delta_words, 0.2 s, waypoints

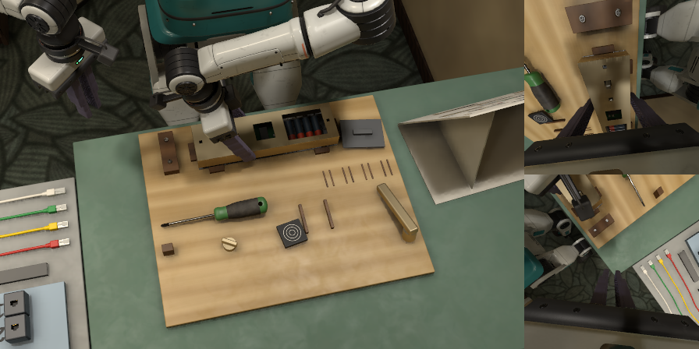R -287 946 611, 0 100 0, -54 0 -84, 14. L -10 1059 618, 36 93 8, -21 0 98, 82. Base. Camera 1904, 2 89 45, 100 -3 0

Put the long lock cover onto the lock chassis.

R right 0 L down 3 away 1 tipaway 0 close 10
